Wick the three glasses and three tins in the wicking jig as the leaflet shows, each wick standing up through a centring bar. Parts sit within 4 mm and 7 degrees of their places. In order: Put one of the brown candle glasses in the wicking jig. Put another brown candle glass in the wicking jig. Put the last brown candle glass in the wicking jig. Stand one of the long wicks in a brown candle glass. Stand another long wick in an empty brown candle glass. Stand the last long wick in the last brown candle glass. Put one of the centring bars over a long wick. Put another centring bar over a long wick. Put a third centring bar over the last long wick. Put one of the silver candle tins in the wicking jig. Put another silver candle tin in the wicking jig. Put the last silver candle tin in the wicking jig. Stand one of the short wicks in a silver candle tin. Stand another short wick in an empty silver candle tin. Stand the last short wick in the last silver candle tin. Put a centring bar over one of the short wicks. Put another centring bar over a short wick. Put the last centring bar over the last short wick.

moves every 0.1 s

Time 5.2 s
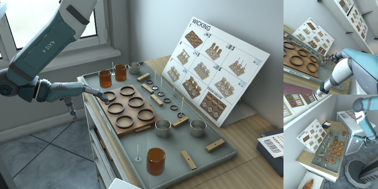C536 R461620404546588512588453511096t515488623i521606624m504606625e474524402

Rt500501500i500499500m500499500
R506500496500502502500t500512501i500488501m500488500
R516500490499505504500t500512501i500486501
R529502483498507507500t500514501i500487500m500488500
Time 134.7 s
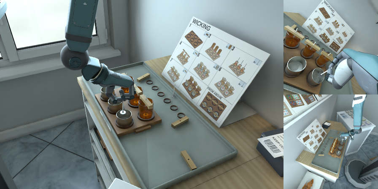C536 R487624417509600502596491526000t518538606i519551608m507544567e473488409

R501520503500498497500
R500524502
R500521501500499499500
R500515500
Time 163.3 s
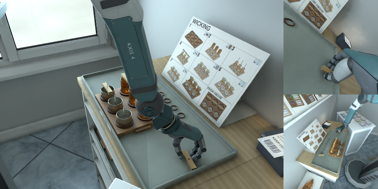C536 R538648381504599488599497510019t515530624i521564626m504564625e477513383

Ri500493499m500495500
Rt500504500i500495500m500495500
Rt500502499i500499499m500499499
R500500500t501509497i500496498m500499498
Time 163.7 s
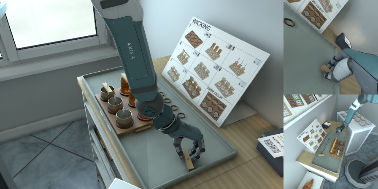C536 R538648381504599488599497510013t515531624i521559625m504560625e477513383

Rt501515495i499492497m500497498
Rt501515495i499491497m500496498
R500498500m500495499
R500488500m500495498
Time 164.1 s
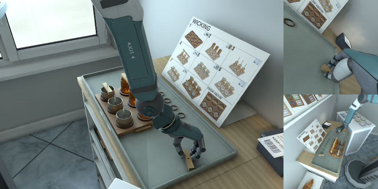C536 R538647381504599488599497510011t515534623i521559625m504560625e477513383

R498476501t501513496
R494465505500499500500i500490497
R489459509500498500500
R481460515500497500500
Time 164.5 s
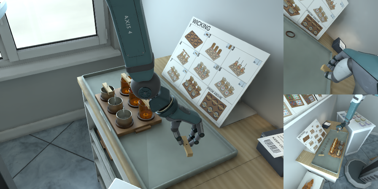C536 R534632383505599488599496512011t515533624i521559625m504560625e477499384

R472466520500496500500
R466475525500495500500
R462483529500494501500
R460491531500493501500
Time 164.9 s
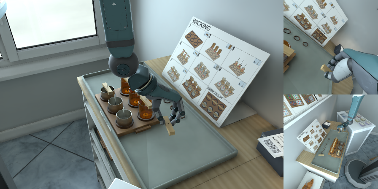C536 R520622394507599488598496520011t515533624i522559625m504560625e475484390

R460496532500492501500
R459500532500492501500
R459501532500491500500
R459502532500491500500
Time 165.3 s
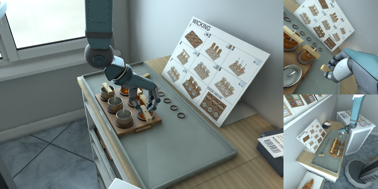C536 R502621407508599488595496532011t515533624i522559625m504560625e473482399

R460503531500491500500
R464504528500491501500
R470506524500492501500
R479508517500494500500
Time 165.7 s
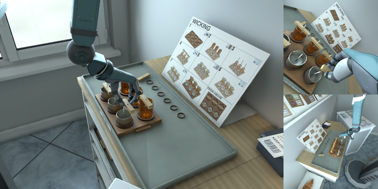C536 R488623418509599489590497543011t515533624i522559625m504560625e472484410

R487508511500496500500
R493505506
hold
hold
hold
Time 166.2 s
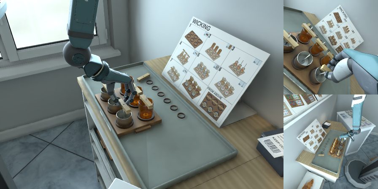C536 R486625420509599490589497546011t515533624i522559625m504560625e472487413

hold
R500503503502502500500
R499507505504503500500
R499510504503502499500
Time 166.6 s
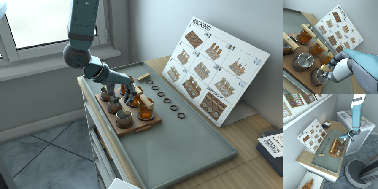C536 R486627421509599493590495543011t515533624i522559625m504560625e472488414

R499512502502501499500
R499514501
R500515500
R500512499
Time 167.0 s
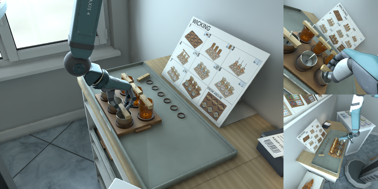C536 R485633421510599494590494542011t515533624i522559625m504560625e473495415

R500509499
R500505500
hold
hold
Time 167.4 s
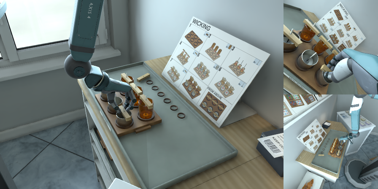C536 R485634422510599494590494542011t515533624i522559625m504560625e473497415

hold
R500500500500500500500
hold
hold
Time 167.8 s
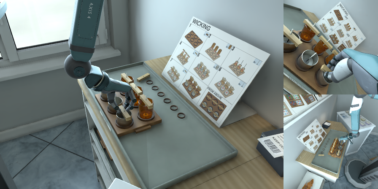C536 R485634422510599494590493542011t515533624i522559625m504560625e473497415

hold
Rt501508498i499494498m500498499
R500501499t500501500i500499500m500499500
R500501499500500501500t500498500i500502500m500502500
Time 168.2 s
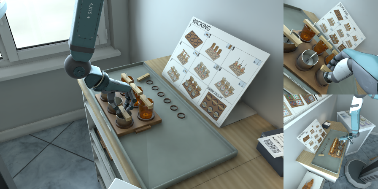C536 R485634421510599494590493542013t515532624i521559625m504561625e473497415

Rt500497500i500504500m500504500
Rm500503500
hold
hold
R499500499
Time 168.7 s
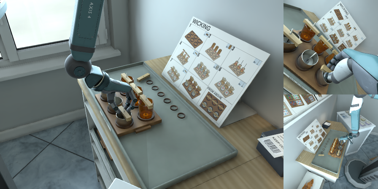C536 R485635421509599494591494542017t515531624i521562625m504564625e473497415

R499498499t501498500i501501500
R500495500
R500492500500500500500
R500492500t500500501i500502500
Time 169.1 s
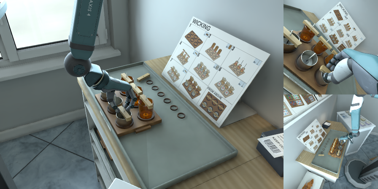C536 R485633421509599494591494542019t515529624i522563625m504564625e473495415

R501494500i499502500m500501500
hold
hold
R501487503501500500500t500497499i500503500m500503500
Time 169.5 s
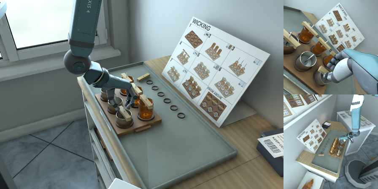C536 R485631421509599494591494542021t515529625i521565625m504565625e472494414

R502475509502500500500t500485499i500515500m500515500
R506471522505501501500t500483500i500516500m500516500
R509475535508502502500
R512481544510502502500
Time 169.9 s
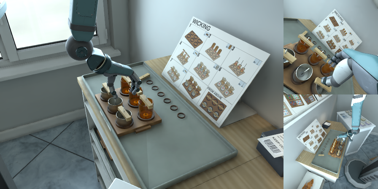C536 R488620430508600501591493540052t515514624i521580625m504580625e468482419

R513488549511503502500
R513494551512504503500
R513498552512504503500
R513500552512504503500
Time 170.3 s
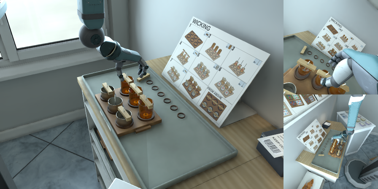C536 R493617452504598517593490534055t515512625i521581625m504581625e463481428

R513500551512505504500
R513501551512505505500
R513502551512505505500
R512508550512506505500
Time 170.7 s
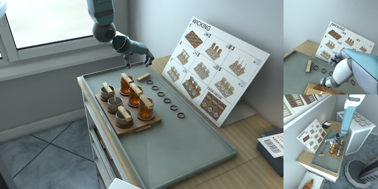C536 R499618474499594533596492525055t515512625i521581625m504581625e459485437

R512514548512506505500
R511523542510505504500
R510531536508504504500
R507535524506503503500
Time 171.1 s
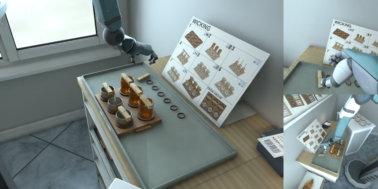C536 R503627493496588546598496517055t515512625i521581625m504581625e457499443

R504534513504502501500
R502528505
R501520500
R500510499
